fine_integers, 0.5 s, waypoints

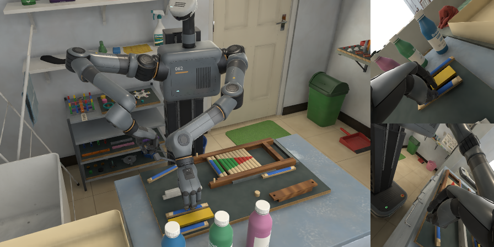R 398 -264 984, 0 0 -100, -14 99 0, 4, tips 17 37 124, 24 57 125, 6 57 125, -13 40 67. L 684 -167 936, 3 1 -100, -99 -10 -3, 4, tips 17 -36 124, 24 -57 124, 6 -57 124, -13 -40 66. Base. Camera 1466 -336 1748, -84 18 -52, 23 97 -2
39834,-26424,98435,-2252,31317,-49,418,1683,3654,12356,2442,5740,12499,560,5704,12480,-1309,4004,6660,68369,-16748,93623,-23087,20932,-300,439,1679,-3631,12364,2442,-5719,12436,560,-5723,12432,-1313,-4038,6623,0,0,0

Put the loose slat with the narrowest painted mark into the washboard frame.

39846,-26434,98436,-2252,31317,-49,381,1698,3681,12375,2428,5763,12505,560,5696,12482,-1311,4004,6671,66198,-16993,92238,-23011,21055,-301,376,1675,-3608,12354,2440,-5690,12491,560,-5740,12431,-1317,-4034,6591,4,0,-1
